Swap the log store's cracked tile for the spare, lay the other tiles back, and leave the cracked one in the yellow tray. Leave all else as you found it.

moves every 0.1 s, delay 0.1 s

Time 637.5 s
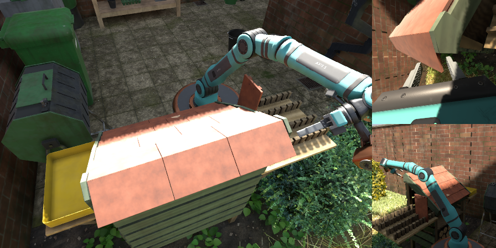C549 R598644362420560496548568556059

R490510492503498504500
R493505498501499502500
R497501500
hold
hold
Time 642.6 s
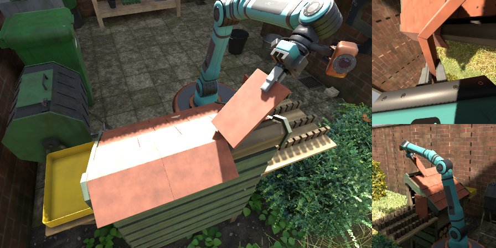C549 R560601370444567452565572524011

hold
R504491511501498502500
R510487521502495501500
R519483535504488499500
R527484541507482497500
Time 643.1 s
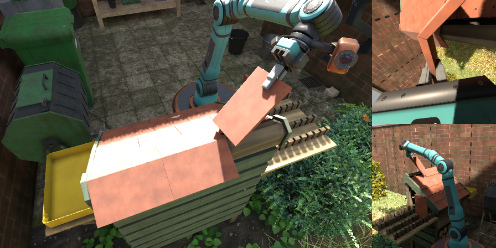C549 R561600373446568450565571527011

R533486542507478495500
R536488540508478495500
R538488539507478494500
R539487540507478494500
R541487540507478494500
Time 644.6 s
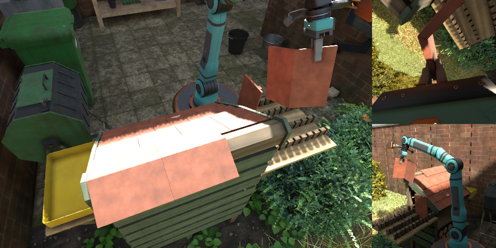C549 R617605414527591469509530595011

R533552494508477499500
R531554493508477499500
R530554492508477499500
R530554491508477500500
R530552490508477501500
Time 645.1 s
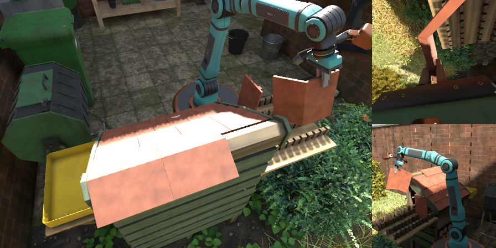C549 R634631412539592493473519594011

R530549490509477501500
R529545490509477501500
R529543491508477501500
R528542491508478502500
R525543493507480501500
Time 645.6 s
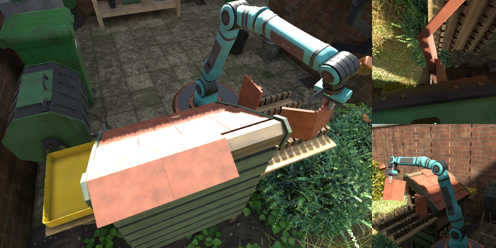C549 R648655407537591520439507579011

R519545494506484501500
R511546498504491501500
R503545501
R500540503500499503500
R501534505498500504500
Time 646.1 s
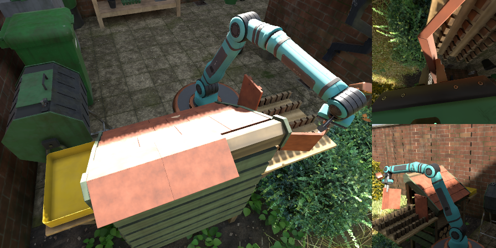C549 R657679404530589535423502563011

R508525512494500507500
R515518520490501510500
R520516527487500512500
R522517528486500512500
R518515523489500509500
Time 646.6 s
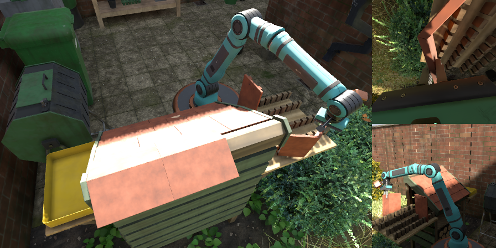C549 R662693411518596522422500563011

R513512517492501506500
R507505510496501502500
R503501505499501500500
hold
hold
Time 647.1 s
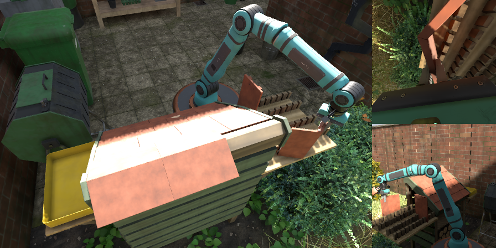C549 R667699417507599509422500563011

R500501502501500499519
R500500502
R500495502
R500485501
R500468501
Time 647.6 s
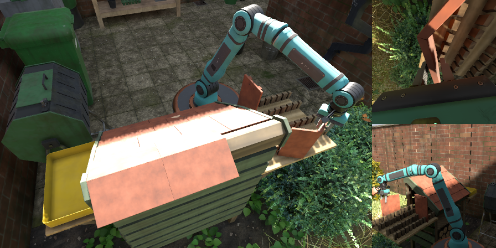C549 R667699418508599510423500563030

R497453500499501501529
R485446491496506503500
R470449480494512506500
R457457470492517509500
R451462466490520510500
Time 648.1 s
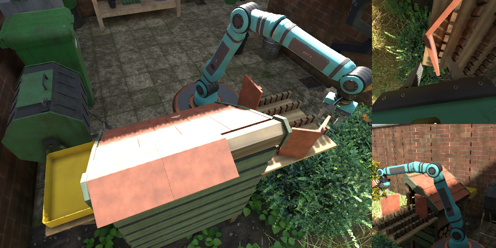C549 R662679414505600505427500569059

R450463466489520511500
R450461467489520511500
R451460468489519511500
R451458468489519511500
R451457468490519512500
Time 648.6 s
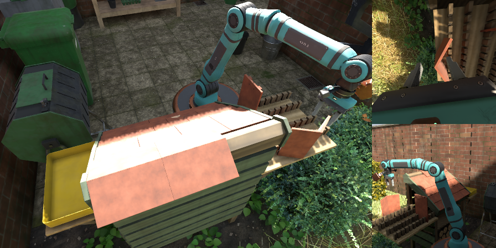C549 R639661397488599491453503588059

R451457468490519512500
R450459468490519512500
R449460469489519512500
R448463468489520512500
R447467466488520512500
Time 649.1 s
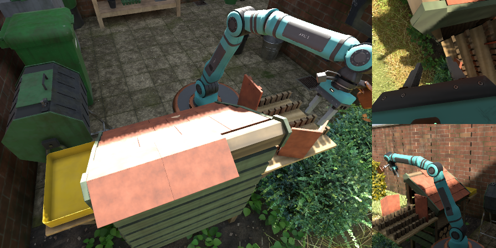C549 R616642381466592482482512598059

R445474464488520512500
R444479464488520512500
R443487463488520512500
R443494463488520512500
R443502464488520512500
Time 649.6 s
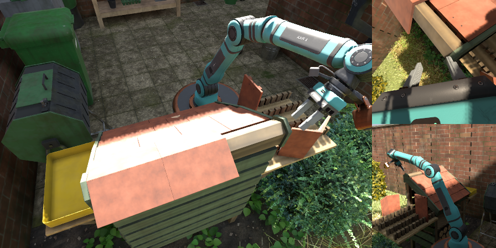C549 R590630364444581481511530595059

R443508466488520512500
R444515468488520511500
R445520471487520511500
R446525474487519511500
R447528477488518511500
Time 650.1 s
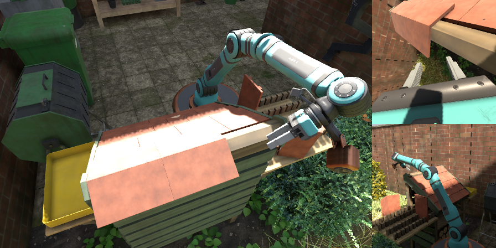C549 R564635347426566489534551579059

R456526483491515509500
R466521489493511507500
R477514495496506504500
R485509498498503502500
R492504500
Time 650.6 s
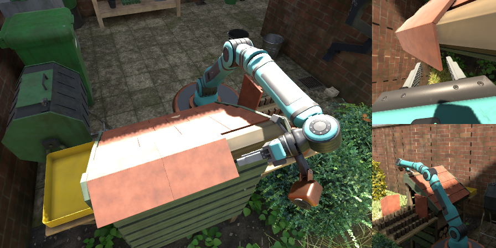C549 R545646339417555499543566561059

hold
hold
hold
R489505501
R477512501
R470516501
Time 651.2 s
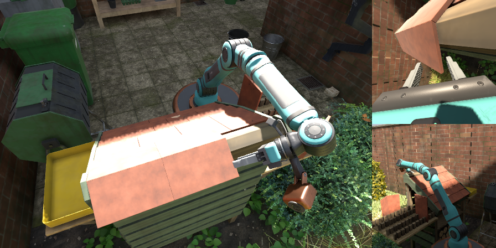C549 R542648339416555499543567561059

R473514501499499500500
R481510501
R489506501
R496502501500500500500
hold
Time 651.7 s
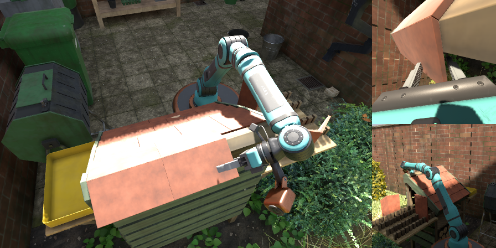C549 R531655338416555498543567560059

R499498502500500500492
R499498502
hold
hold
R500499501500500500460
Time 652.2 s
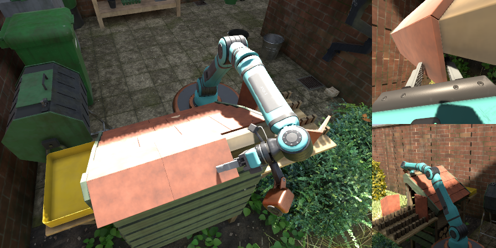C549 R530655338416555498543567561051

R500499501500500500460
R500499502500501499490
R500500502501502497490
R500500502501502497490
R500499502502502497490
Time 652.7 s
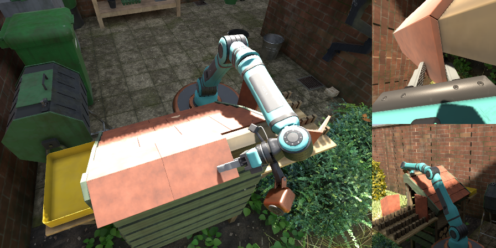C549 R531655338415552496540569560044

hold
R501495503502502495500
R503491504502500494500
R506486505502498494500
R509484506501497495490
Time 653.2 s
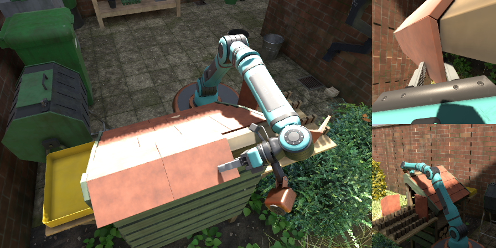C549 R531654338415553495540569561041

R512486507499496500490
R514488507496495503490
R511483507493494504490
R505473506490493502490
R497463506487493500490
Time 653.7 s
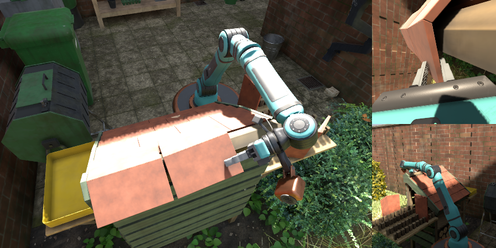C549 R535648340414549484531573561028

R490456506485493498490
R484453507483493498490
R480454507483495498491
R476457508485498493492
R472461508489500488494
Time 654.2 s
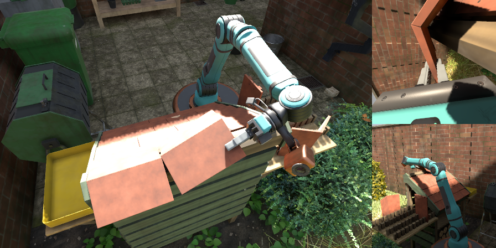C549 R532629342418542462524586544013

R470463509491501483494
R466464509491501482495
R462466509491502483494
R460470509491502484500
R465470511492501485500
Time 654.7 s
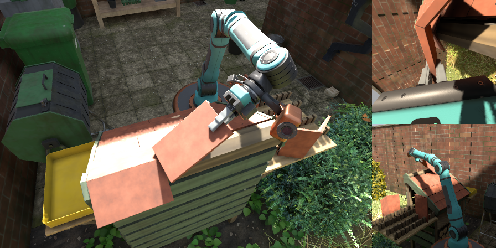C549 R518614345431557456548582532011

R469468513492500486500
R481471513495500492500
R494475512
R502483509
R502489505
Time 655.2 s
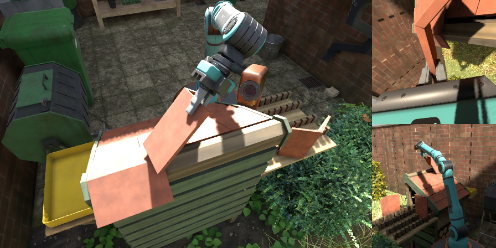C549 R506603349444567452566571524011

hold
hold
hold
R507491511501498502500
R516487520502494501500
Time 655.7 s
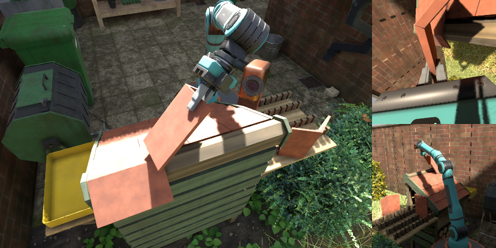C549 R507601350444567451565572524011

R533483533504488499500
R547483539506482498500
R557486540506479496500
R561488539506478495500
R562488538507479495500
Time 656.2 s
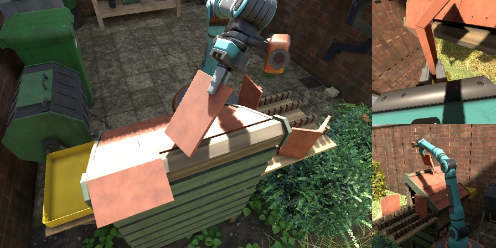C549 R524596364460573445563566541011

R562487537507479495500
R563486537508480495500
R563485537508480494500
R563485537509480494500
R563486537510480494500
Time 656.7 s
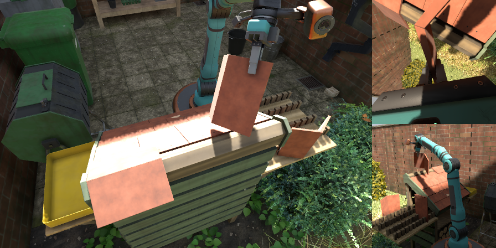C549 R554592381490583446552551569011

R563489537510480495500
R564492537511480496500
R564496539510480497500
R562501540510479497500
R560509540509479498500
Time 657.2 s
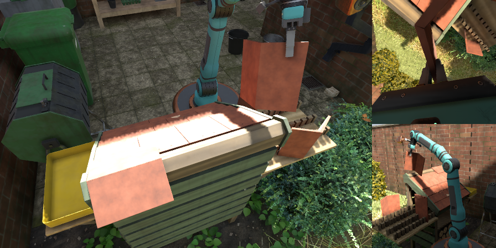C549 R584589399516591463531532590011

R558515540509479499500
R555522539508480500500
R552527538507481500500
R549532537506482500500
R546537537505483501500
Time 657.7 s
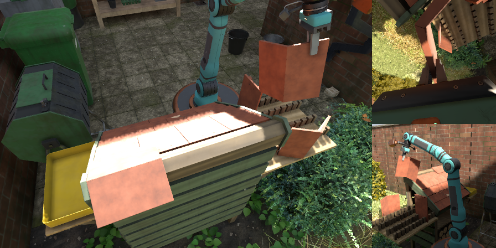C549 R612599417529594482500518598011

R544540537505483501500
R541541537505483501500
R540543537505484501500
R538545535504484502500
R537544536504484502500
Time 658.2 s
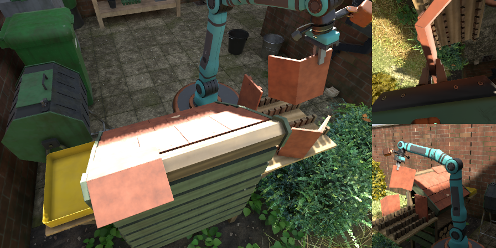C549 R633619434534594498473512595011

R537544537505484501500
R537544537505484501500
R537544537505483501500
R538543537505483501500
R539542537506483501500
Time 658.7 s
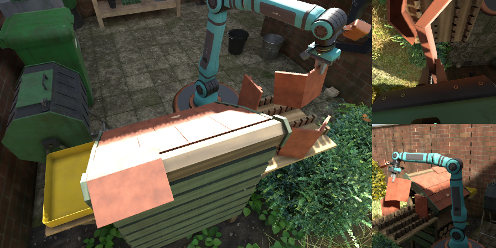C549 R652642451534593512448507585011

R539542537506483501500
R537543536506483500500
R532544532505485500500
R524544526504488501500
R514546516503493502500
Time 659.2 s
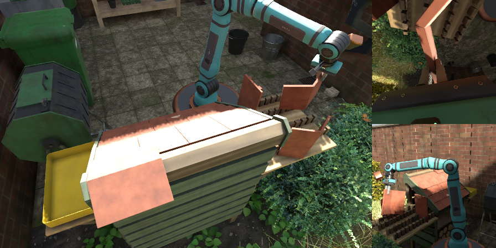C549 R670664468531591529426503568011

R505547507
R501542503500500503500
R502536504498500505500
R508527512494500508500
R515521520489500511500
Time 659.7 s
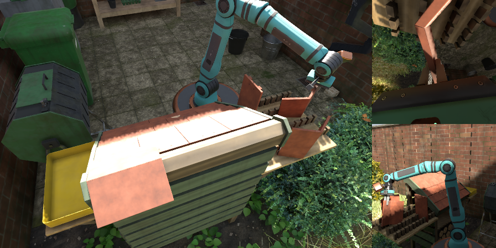C549 R674686473528591532422502563011

R521521527486500511500
R523519528485500509500
R519517524488500507500
R514516518491500504500
R508510510495500501500
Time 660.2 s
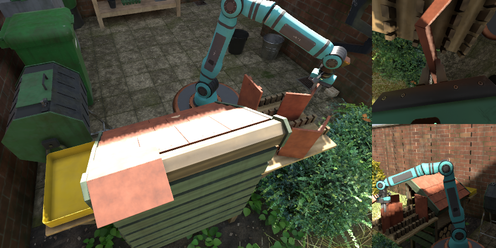C549 R682697483507599511423498563011

hold
hold
hold
R501503501501499498519
R501502501
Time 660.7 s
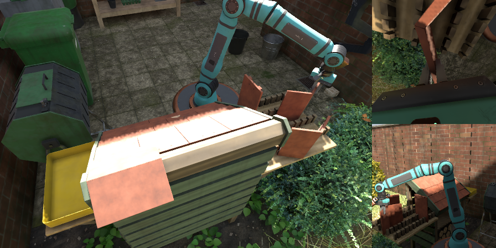C549 R684698485504600507423499564011

R500497501
R499485501
R499467501
R497453498499501500529
R485450486498504502500
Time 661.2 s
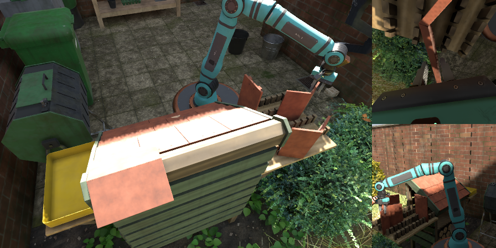C549 R684694485506600508422500563030

R470455471497507504500
R458463460496510506500
R453469456495511507500
R450474455494512508500
R449475455494512508500
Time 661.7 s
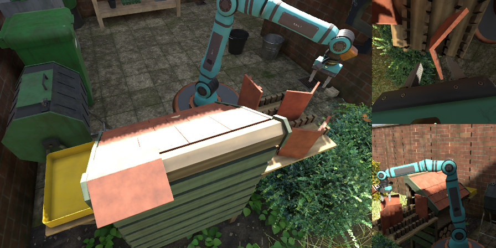C549 R671674472500600502430498572059

R448474455494513508500
R448474455494513508500
R449474455493513508500
R449475456493513507500
R449474456492513507500
